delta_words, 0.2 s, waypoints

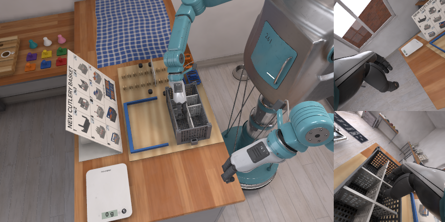R 17 927 637, 1 100 -9, 6 -9 -99, 18, tips 16 30 125, 24 63 126, 5 64 125. L 155 634 239, 0 100 0, 95 0 33, 40, tips 15 -19 124, 21 -74 125, 4 -74 125. Base. Camera 1027, -4 83 56, 100 5 0

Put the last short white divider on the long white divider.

R up 7 close 1t500500500i498500500m499498500 L close 1t500500500i500500500m500500500
